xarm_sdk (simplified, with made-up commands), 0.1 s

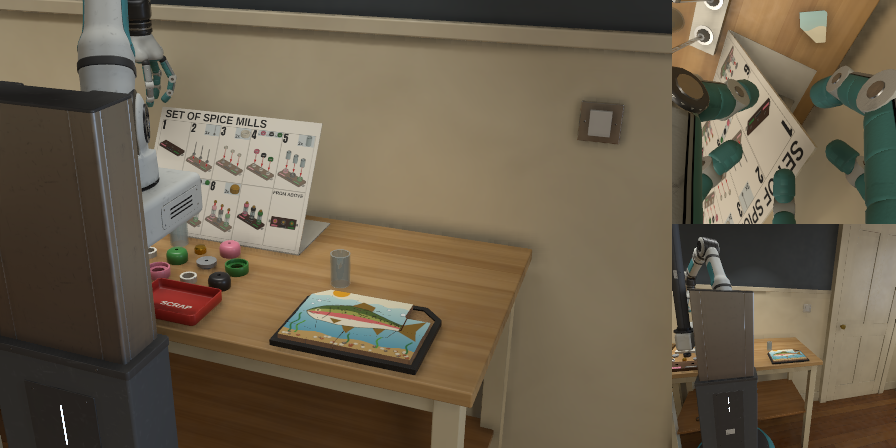R 547 267 297, 0 -1 -100, 88 -48 0, 66, tips 0 -41 146, 40 -13 146, 24 33 147, -24 34 146, -39 -12 146. Base. Camera -1039 -856 781, 85 34 -40, 37 -93 -1
arm.set_servo_cartesian([547.0, 266.6, 296.5, 179.7, 0.7, 61.3])
arm.set_gripper_position(356)
arm.move_thumb(0.0, -40.9, 146.5)
arm.move_index(39.6, -12.6, 146.3)
arm.move_middle(24.0, 33.3, 146.8)
arm.move_ring(-24.2, 33.6, 146.5)
arm.move_little(-38.8, -12.3, 146.2)
base.move(0.0, 0.0, 0.0)

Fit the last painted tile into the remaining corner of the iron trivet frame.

arm.set_servo_cartesian([567.8, 312.2, 267.7, 179.7, 0.3, 61.3])
arm.move_thumb(0.0, -40.3, 146.5)
arm.move_index(39.7, -12.5, 146.2)
arm.move_middle(24.1, 33.2, 146.7)
arm.move_ring(-24.3, 33.9, 146.4)
arm.move_little(-38.2, -12.2, 146.2)
base.move(-0.2, 0.1, 0.0)
